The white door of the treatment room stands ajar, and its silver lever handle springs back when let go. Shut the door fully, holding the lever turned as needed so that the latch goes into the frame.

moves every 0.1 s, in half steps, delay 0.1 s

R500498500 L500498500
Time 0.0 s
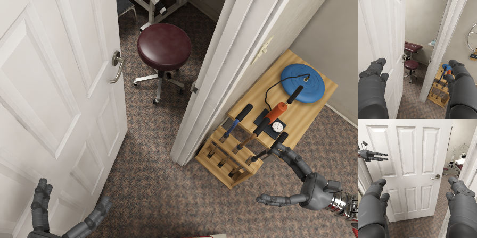C564 R581663294410511542542498591126t518426647i518574647m482574647r482426647e685711237 L459659276526516595596488475126t518574647i518426647m482426647r482574647e473720191

R500500500 L500500500
R500508500e502508501 L500508500e497508489
R501520498e504520501 L501518498e495518484
R500530500e507528504 L501530498e493528483
R500536500e511530505 L500536500e494536486
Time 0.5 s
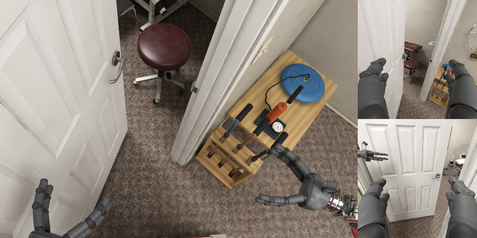C564 R581666294410511542542498591126t518426647i518574647m482574647r482426647e686714237 L460662276526516595596488475126t518574647i518426647m482426647r482574647e472724188

R499548502e514536502 L500548500e500542485
R499558502e511544493 L500556500e507548483
R501560502498500499500e505546491 L501552498e507546485
R501554502e501548496 L501546498e501542490
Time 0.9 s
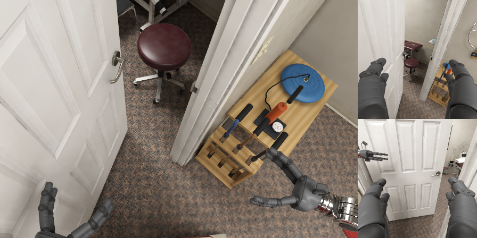C564 R580677294410511542542498591126t518426647i518574647m482574647r482426647e688723236 L460673276526516595596488475126t518574647i518426647m482426647r482574647e473733185

R499548504498500501500e499546502 L500542500e497542495
R499550504498500501500e499548502 L500544500e497544495
R499550504496500499500e499548502 L500542500e497542495
R501548502e499546502 L501538498e497540497
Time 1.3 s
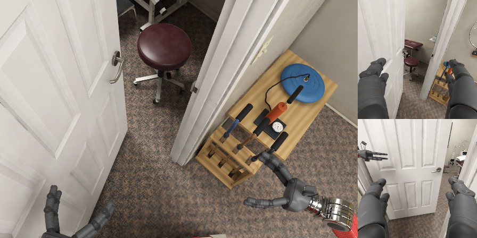C564 R580687295410512542542500591126t518426647i518574647m482574647r482426647e688730236 L460682276526516595596488475126t518574647i518426647m482426647r482574647e473740184

R499550502498500499500e500548500 L498540499e499542498
R501552504498500501500e501548498 L500544500e499542496
R499554504496500501500e501550498 L500546500e499544496
R501554504496500499500e500550500 L501544498e499544498
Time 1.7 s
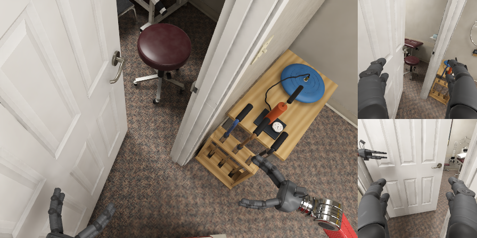C564 R580699296410513542542502591126t518426647i518574647m482574647r482426647e688743236 L459692276526516595596488475126t518574647i518426647m482426647r482574647e472751183

R499554504496500499500e498550499 L500542500e499542498
R499554504e500548500 L500542500e499542498
R499556504496500499500e501548498 L501544498e501544498
R501552504496500499500e500546500 L501540498e499540498
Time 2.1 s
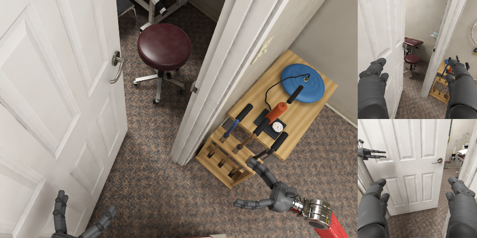C564 R580711297410514541542504591126t518426647i518574647m482574647r482426647e688753237 L459701276526516595596488475126t518574647i518426647m482426647r482574647e472760182

R501556504496500501500e499548498 L500542500e501542498
R501556504496500501500e501550498 L500542500e499542498
R501558504e501550498 L501542498e501544498
R499552504496500499500e499548504 L501538498e498542499
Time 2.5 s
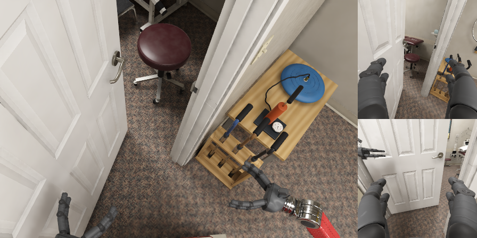C564 R580723298410516541542507590126t518426647i518574647m482574647r482426647e688763236 L459711276527516595596488475126t518574647i518426647m482426647r482574647e472768182

R499546504e497548510 L501532498e493538502
R499530504e497538510 L501520498e491528501
R500514500498500499500e499520504 L501508498e496514501
R501502498
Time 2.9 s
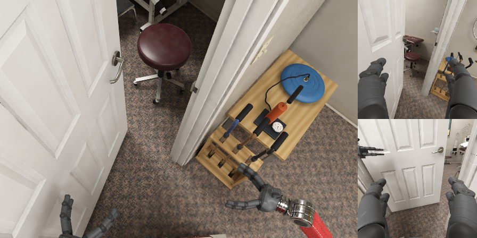C564 R580732299410517541542508590126t518426647i518574647m482574647r482426647e688770238 L460717276526516595596488475126t518574647i518426647m482426647r482574647e471774182

hold
hold
hold
hold
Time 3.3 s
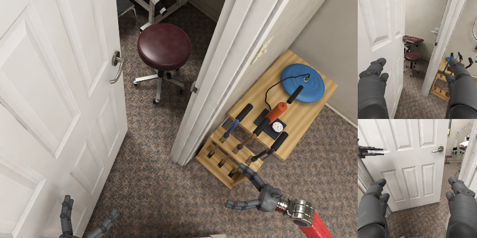C564 R580732299410517540542509590126t518426647i518574647m482574647r482426647e688770238 L460717276526516595596488475126t518574647i518426647m482426647r482574647e471774182

R501500498 L505486504492510500500t500496500i500504500m500504500r500496500
R501502498 L515474511481522500500t500493500i500507500m500507500r500493500
R502504501 L533460521474536496500t500490500i500510500m500510500r500490500
R502506501502500499500 L552452528474546490500t500490500i500510500m500510500r500490500
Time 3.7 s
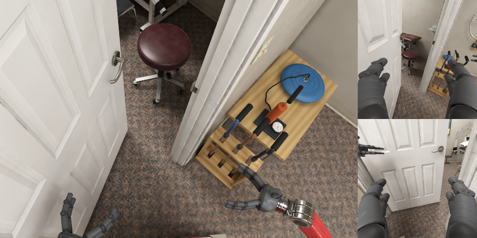C564 R580732299410517540542509590126t518426647i518574647m482574647r482426647e688770237 L462714278536524590593486467121t518569647i518432647m482432647r482568647e458765184

R504506501 L564450536479548479500t500491500i500510500m500510500r500490500
R504508501501500498500 L566456543485546468500t500493500i500511500m500511500r500490500
R506510502501500496500 L560464550491534453500t500495500i500511500m500511500r500489500
R506512502503502497500 L550470555494522444500t500495500i500511500m500511500r500489500
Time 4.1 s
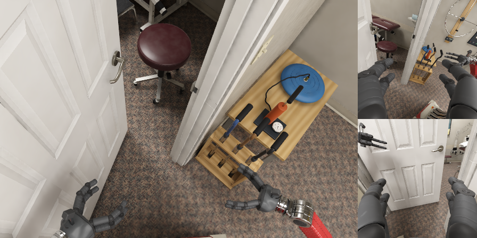C564 R581734299410518541542507590126t518426647i518574647m482574647r482426647e689770236 L476705285567526569573465442097t518557647i518445647m482445647r482556647e445753195

R506514502503502497500 L538478562495512440500t500494500i500511500m500511500r500489500e509518532
R506516502503500497500 L526484566493504439500t500493500i500511500m500511500r500489500
R508518502504500495500 L516490572492496439500t500492500i500512500m500512500r500488500
R508516502504502495500 L509496572490492438500t500491500i500510500m500510500r500490500
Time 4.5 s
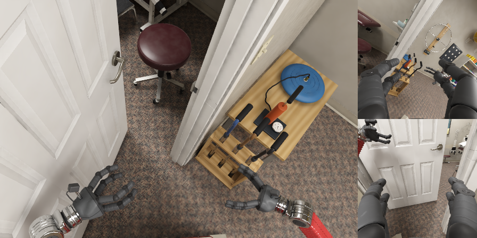C564 R582737300411519542543505590126t518426647i518574647m482574647r482426647e690770234 L483700296578502563550439439079t518551647i518456647m482456647r482544647e446755200

R508516502 L502502574487488440500t500491500i500505500m500505500r500495500
R508518502503502497500 L499506577487486441500t500491500i500503500m500503500r500497500
R508522502504502495500 L499510579485486441500t500496500r500498500
R508520502504500495500 L497516579485484441500t500495500
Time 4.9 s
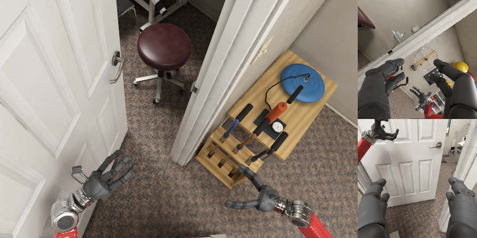C564 R584742301412521543544501590126t518426647i518574647m482574647r482426647e693769231 L484700314567474570519415450058t518539647i518465647m482465647r482536647e454764208

R508520502504500495500 L493522577485482441500t500498499i500504499m500504499r500496499
R510520503504502495500 L493524577484482443500t500493499i500511498m500511498r500489498
R510520503504502495500 L492528579487480441500t500498500i500500499m500500499r500501500
R507518504504500495500 L490530581488476444500i500497501m500497501r500503501
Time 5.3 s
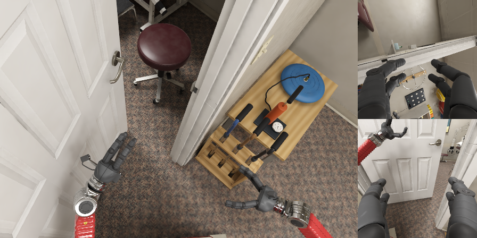C564 R586746301413523544545497589126t518426647i518574647m482574647r482426647e694768229 L483704329548461579491409460050t518535646i518469646m482469646r482531646e458768212

R508520502504500495500 L490536587490472445500i500494501m500494501
R508520502504502495500 L491538589492466450500r500502500
R508520502504502495500 L492544594493456460500e498482566
R507518504506500495500 L490546595489450476500e509480580
